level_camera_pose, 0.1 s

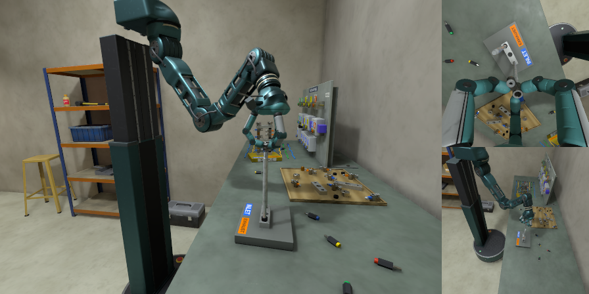R 123 124 559, -4 100 1, -30 -2 95, 19, tips 0 -18 136, 16 9 137, -15 9 136. Base. Camera 342, -1 20 98, 100 3 0
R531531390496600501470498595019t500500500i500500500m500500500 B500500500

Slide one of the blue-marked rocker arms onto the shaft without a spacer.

R531533390496600501470498595005t500501500i497498499m502499499
